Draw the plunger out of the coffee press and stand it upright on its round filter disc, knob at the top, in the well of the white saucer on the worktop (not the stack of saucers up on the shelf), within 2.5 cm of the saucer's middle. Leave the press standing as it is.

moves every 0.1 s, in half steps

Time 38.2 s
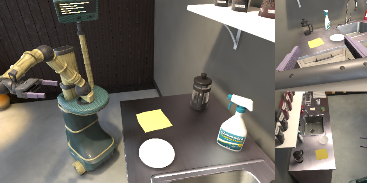C532 R399605423600507495496494400110e361590500

hold
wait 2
Re498492499
Re498484499
R500502500e497482497
Re497480497
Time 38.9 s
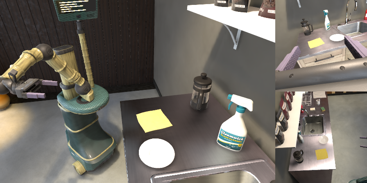C532 R399606422600507495496494400110e360587500

Re497476497
Re495474495
Re494472493
Re494470493
Re493468491
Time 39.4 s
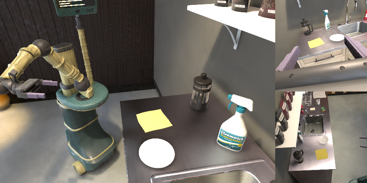C532 R399606422600507495496494400110e359580499

Re492468492
Re491468490
Re491468490
Re490468488
Re490468488
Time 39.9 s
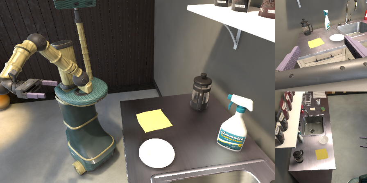C532 R399606422600507495496494400110e356571496

Re490468488
Re490470486
Re490470486
Re490470486
Re490472486
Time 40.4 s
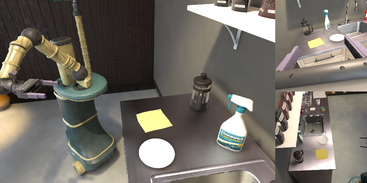C532 R400606422600507495496494400110e354563492

R496500501e488474487
R493498504e488474487
R499500502e490478488
R506500498e493482489
R506498498e495486491
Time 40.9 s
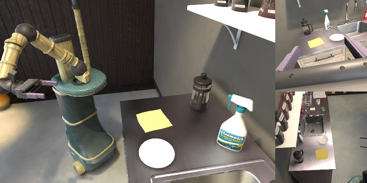C532 R399606422600507495496494400110e351557489

Re498488492
R499498502
R499498498e497494497
R498498499
hold
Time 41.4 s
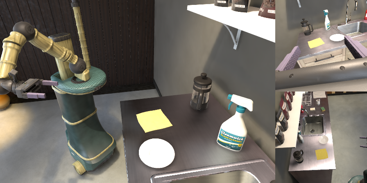C532 R399605423600507495496494400110e350554488

hold
hold
R514498505
R532498510
R554500516501502502500
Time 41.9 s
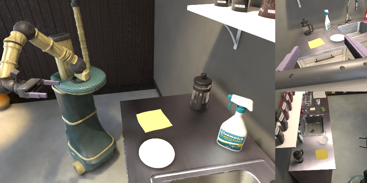C532 R402606424600507495496494400110e351553488

R573500523
R587500530501502502500
R596500532501504502500
R599500535
R599500535502502501500
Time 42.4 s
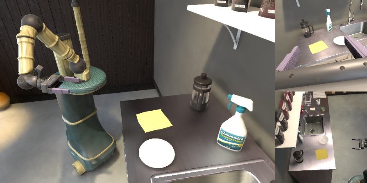C532 R423606431599508493493494400110e362546492

R598500531502502501500
R598502531501504502500
R598500533501504502500
R600500532501504502500
R600502531501502502500
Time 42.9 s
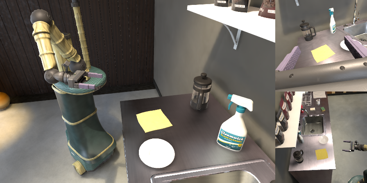C532 R453606441599510490490495401110e375541495

R598502531501502504500
R598500531501504504500e537494500
R600500532502504501495
R598502531502504501500
R597502529501504502496
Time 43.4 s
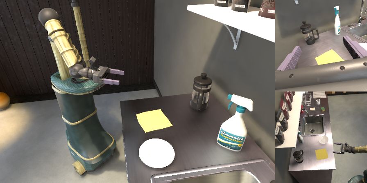C532 R480607450598512487487497401105e386540494

R600502531501504502500
R600502531501504502494
R599502529501504502500
R599502529501504504494
R599502529503506503500
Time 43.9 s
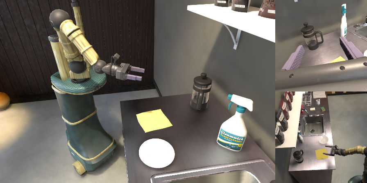C532 R505608458598514484484497401088e401542491

R599500529502506501492
R601502526501506502500
R598502525501504504492
R589502521501504504500
R578502518501506502500
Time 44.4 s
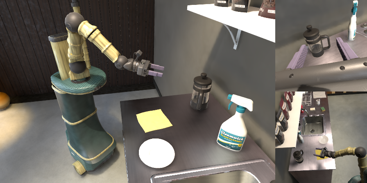C532 R534609467596518480480498402072e420547492

R571504516502506501492e566512527
R566502515502504501500e573506553
R564500515501504502500e574504567
R562500514501504502496e574508571
R563504510501506502500e574514573
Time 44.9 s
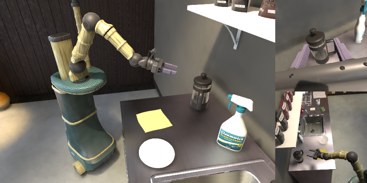C532 R553610472595520477476499403060e439549505

R567504510501506504500e574522573
R570504514501506504500e571530570
R575506510503508503500e572540565
R574508504504510505500e567546556
R558508501501508504500e549540536
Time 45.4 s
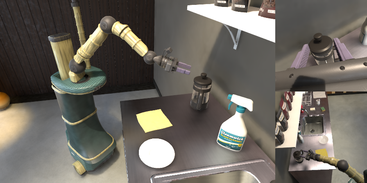C532 R572612474592525471470500405060e458558523

R536506496501506502500e531528516
R515504494
R504502499
hold
hold
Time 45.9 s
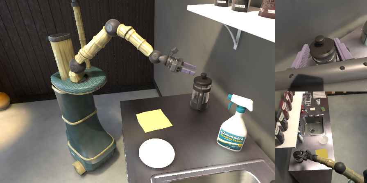C532 R577613474591526469468500405060e462562525

hold
R499500498
R510506497
R524512496e522526506
R542520493e538544508
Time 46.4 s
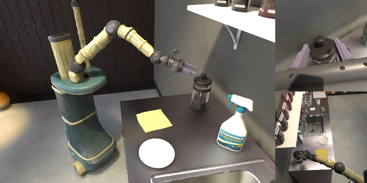C532 R580614473591526469467500405060e464565525

R552524492501500502500e542554501
R549520489e536552494
R538514487e529544492
R528508490e521534492
R521504492
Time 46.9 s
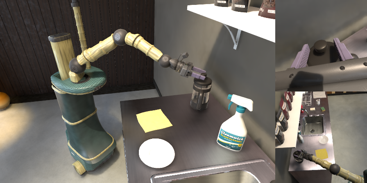C532 R592619471591527469467500405060e473577524

R511502495
hold
hold
R499500502500500500460
R498500501500500500460
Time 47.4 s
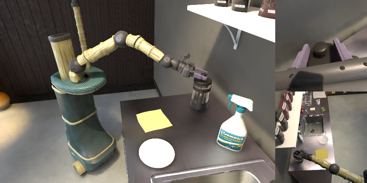C532 R593620470591526469467500405048e474579523

R500498500500500500460
R500498500500500500469
hold
R498494501
R498488501
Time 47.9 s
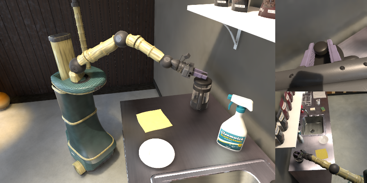C532 R593620470591527469467500405030e474579523

R498484501
R498482501
R498484501
R500484500
R498484501
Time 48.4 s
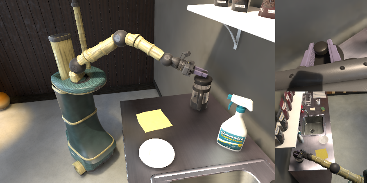C532 R593616470591527468467500406030e473577522

R499484502
R507488511495500504500
R515492517489502507500
R506496521488502503500e515512548
R492494523486502495500e517510576
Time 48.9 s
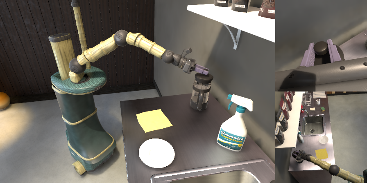C532 R594615474590527466467493406030e474578526

R482490517489502489500e513508577
R474488503500502484500e507504556
R469488486507502481500
R474490474515502486500
R485496469519502493500
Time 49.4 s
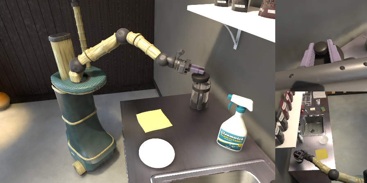C532 R589613472592516465465500406030e475578537

R499498465521500500500
R510500470519500507500
R517500479511500511500
R520500488506500515500
R519502493504500513500
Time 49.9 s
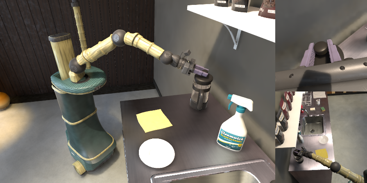C532 R593613466590529467463510408030e471576520

R516500498501500512500
R515494502496500509500
R516492506494500508500e496524449
R515488508494500508500e498528455
R513486515489502507500
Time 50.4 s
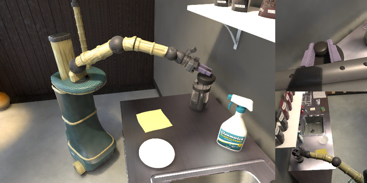C532 R597612467586536465461503408030e469581504

R512486528483500507500
R506488536482500501500
R496490530484500496500e503472549
R489490522488502493500e498472544
R487490512492502494500e497478536
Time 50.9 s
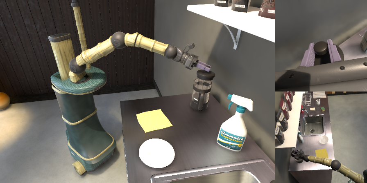C532 R597610474586529459460490409030e471578514

R486494508496500493500e495480528
R485496504496500495500e494482514
R484500502496502495500e488484493
R485498504496502493500e484486480
R479496500499500490500
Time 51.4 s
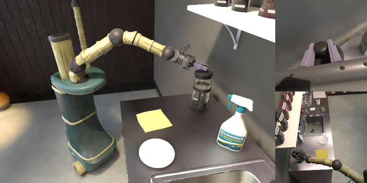C532 R594609475588523458459490409030e468573515

R471494493504500484500
R471492485510500483500
R479492475515500487500
R491494467519500495500
R501496466519502503500
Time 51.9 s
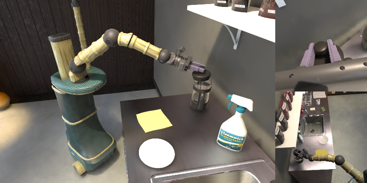C532 R588608469590519460458507409030e462571504

R509500473514502506500
R512502484508502508500
R511500493504502507500
R510506491503502510500
R510504491503502510500
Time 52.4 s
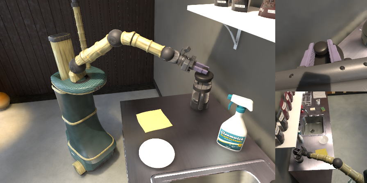C532 R591609465588528461457511411030e467574511

R512498497500500506500
R512498499498500507500e533528553
R513492503496500507500e535536553
R512488507496500507500e531536543
R512486507495502505500
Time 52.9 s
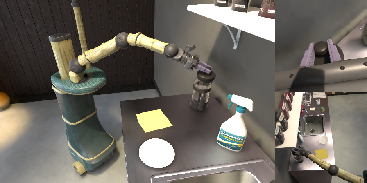C532 R595609465586535462457507410030e476582525

R512488507493502506500
R513490515489502507500
R511490526483502507500
R503486532479502500500
R492486531479502493500
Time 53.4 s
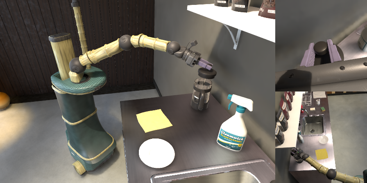C532 R597606472583532455455492411030e479588533

R483486519485500490500
R477492508491500490500
R476494504495502489500
R474494503498502486500e462448454
R468494496503500482500e462454446
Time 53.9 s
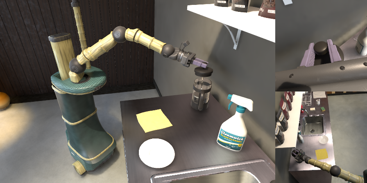C532 R592605474586519452453493412030e471573530

R470492488510500483500e466464443
R477492477515500487500e472478443
R491494469519500495500e486494458
R503498464521502502500e503510481
R509500473515502508500e517518508
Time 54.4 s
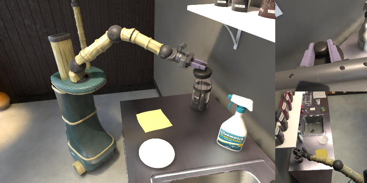C532 R588604467587521454452509413030e466569518

R512500490505502509500e523522531
R511498503498500509500e527522544
R510502499498502509500
R510498499496502507500
R510490514491500507500e526532551
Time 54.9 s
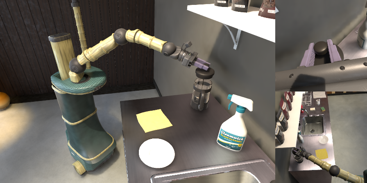C532 R592604466584529455451507413030e473577528

R506486521487502504500
R502484522487502499500
hold
hold
hold
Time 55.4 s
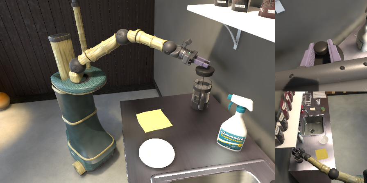C532 R593602469584527452450501413030e475579535

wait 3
R498496501
hold
hold
R498492501
R498488501
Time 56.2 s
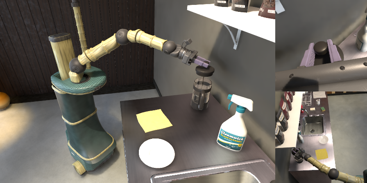C532 R593602469584527452450500413030e475579535

R499488502
R499488502
R501486502
R500486500
R498488501
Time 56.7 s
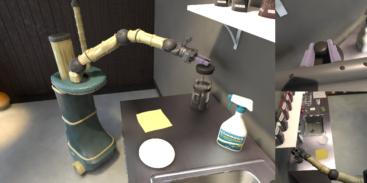C532 R593599470584527452450500413030e475580536

R498488501
R498486501
R501488502
R498488501
R498486501
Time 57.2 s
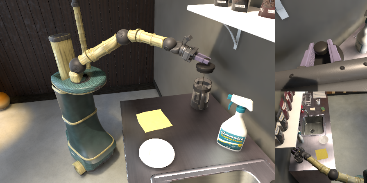C532 R593597470583527452450500413030e475580537

R498484501
R501486502
R501488502
R498488501
R498486501
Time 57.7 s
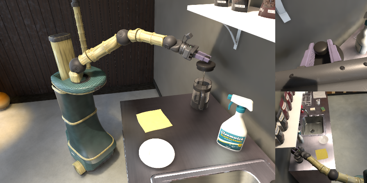C532 R593594470583527452450500413030e476580537

R498484501
R498486501
R498486501
R498486501
R501486502
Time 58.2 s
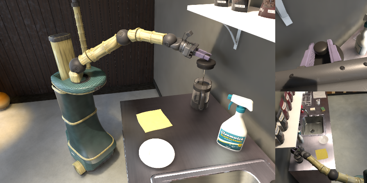C532 R593591470584527452450500413030e476580537

R500486500
R498486501
R498486501
R498484501
R498484501
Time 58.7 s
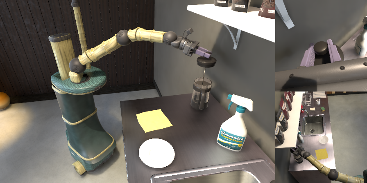C532 R593588470583527452450500413030e476580537

R498484501
R498486501
R498486501
R498484501
R498484501
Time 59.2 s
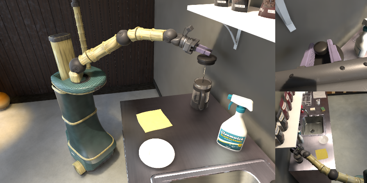C532 R593585470583527452450500413030e476580536

R501486502
R501486502
R498484501
R498482501
R498482501
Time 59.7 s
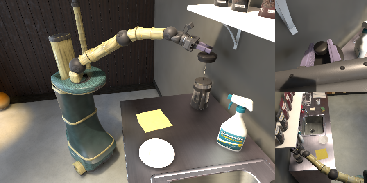C532 R593582470584526452450500413030e476581535

R498484501
R498478499
R498476499
R491486490
R481494476
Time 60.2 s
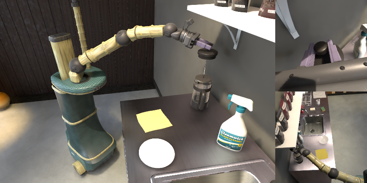C532 R591577468584526452450500413030e476580533

R466498460500502500500
R454498444500506500500
R439498430500510500500
R431500417500512500500
R428502414500512500500
